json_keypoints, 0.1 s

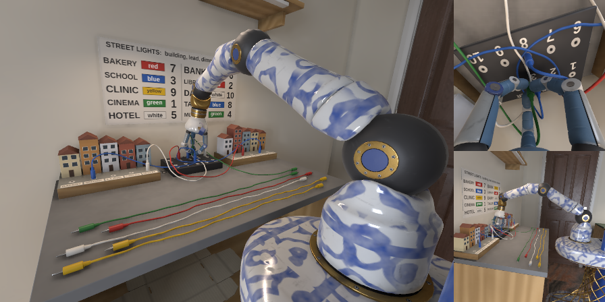R 708 -7 60, 15 7 -99, 68 72 16, 7, tips 0 -10 143, 11 2 132, -13 3 132. Base. Camera -44 341 279, 80 -55 -25, -56 -83 4
{"arm": {"points": [689.2, -15.4, 177.8, 698.4, -16.5, 57.4, 717.0, 3.1, 61.7], "thumb": [0.0, -10.3, 142.6], "index": [11.2, 2.4, 132.2], "middle": [-13.0, 3.2, 132.3]}, "base": [0.0, 0.0, 0.000]}

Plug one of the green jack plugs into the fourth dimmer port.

{"arm": {"points": [702.3, -33.9, 185.6, 713.7, -32.4, 65.7, 727.3, -18.1, 68.9], "thumb": [0.0, -5.0, 139.2], "index": [-5.4, -2.1, 119.0], "middle": [3.2, -1.7, 120.0]}}
